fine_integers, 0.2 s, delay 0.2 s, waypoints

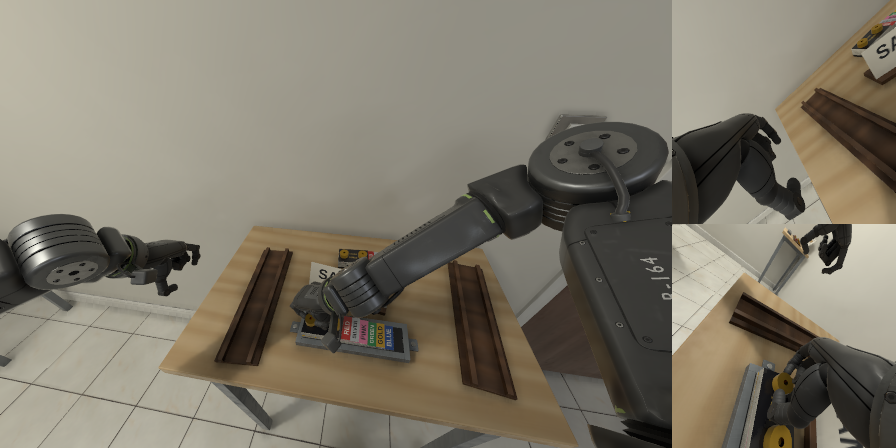R 378 47 41, 0 0 -100, 51 86 0, 11, tips 14 22 90, 14 55 91, 6 36 59, -8 34 53, -17 33 48. L 430 298 133, 1 0 -100, -99 17 -1, 33, tips 13 -8 91, 13 -70 93, 6 -37 62, -9 -34 56, -18 -32 49. Base. Camera 138 0 507, 77 -2 -64, -2 -100 0
37803,4659,4121,-8338,-30268,67,1113,1374,2192,9026,1449,5507,9133,562,3624,5949,-817,3361,5327,-1736,3251,4802,42991,29768,13294,-20215,23985,-72,3289,1304,-819,9128,1323,-7044,9273,556,-3692,6182,-855,-3357,5557,-1774,-3227,4945,0,0,0

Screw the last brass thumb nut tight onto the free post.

37735,4637,4108,-20591,-23722,90,0,1488,2858,8833,1549,4803,8936,563,3629,5473,-815,3358,5055,-1721,3247,4554,43043,29769,13353,-20281,23968,50,3312,1297,-804,9123,1326,-7041,9278,557,-3693,6192,-861,-3349,5560,-1711,-3234,4864,-3,16,0
